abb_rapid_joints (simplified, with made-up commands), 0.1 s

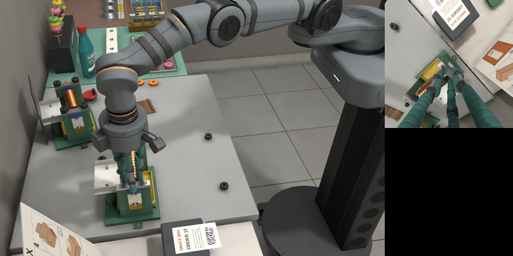R joints -8 -15 75 38 -23 80 0, 691 218 134, 0 0 -100, -1 100 0, 25. Torso joints 804. Base. Camera 649 866 821, -12 -76 -64, -99 16 0
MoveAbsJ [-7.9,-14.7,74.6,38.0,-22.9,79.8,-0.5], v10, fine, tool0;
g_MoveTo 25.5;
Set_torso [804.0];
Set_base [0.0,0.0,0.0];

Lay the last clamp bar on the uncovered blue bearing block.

MoveAbsJ [-7.9,-14.7,74.7,38.0,-22.8,79.7,-0.4], v10, fine, tool0;
g_MoveTo 40.5;
